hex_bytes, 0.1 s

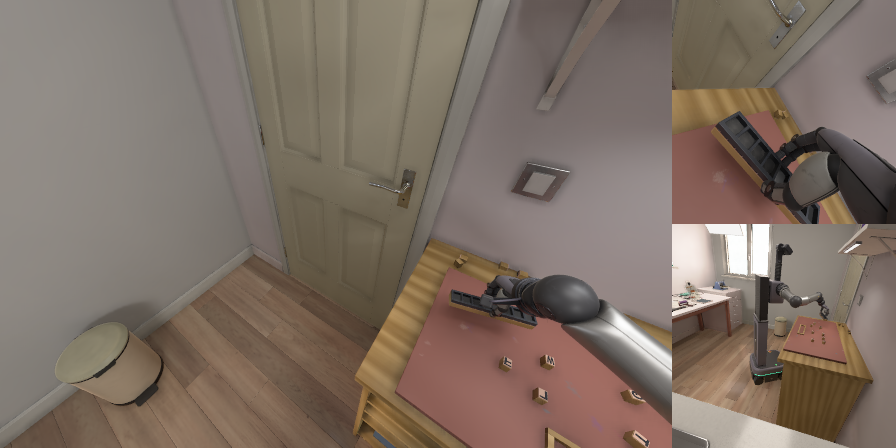R 353 484 289, -1 100 0, 34 1 94, 27, tips 13 20 104, 20 59 105, 6 59 105, -8 36 47. Base. Head 0 40. Camera 1442, 0 64 77, 100 0 0

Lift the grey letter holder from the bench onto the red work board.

81C80585A800800800DA4800800800800800800800800800800800800800800800800800
